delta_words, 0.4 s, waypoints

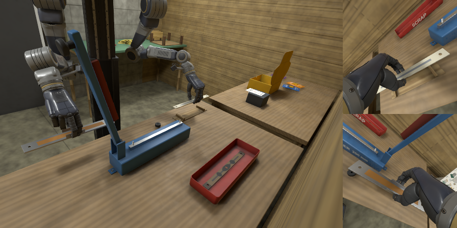R -289 392 519, 0 100 0, 71 0 -71, 32, tips 16 22 125, 24 69 125, 7 69 125, -10 43 56, -22 42 51. L 166 435 932, 3 100 -3, -71 4 70, 19, tips 15 -26 124, 24 -60 126, 6 -60 125, -10 -42 57, -21 -41 52. Base. Camera 1325, 5 50 87, 99 -10 0

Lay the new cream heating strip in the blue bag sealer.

R up 1 tipaway 0 close 15t503537486i497480494m498483493r500499500l501499501 L left 39 up 31 near 74 tipaway 0 close 15t502484495i498510497m499506497r500499499l501501500 B500500500
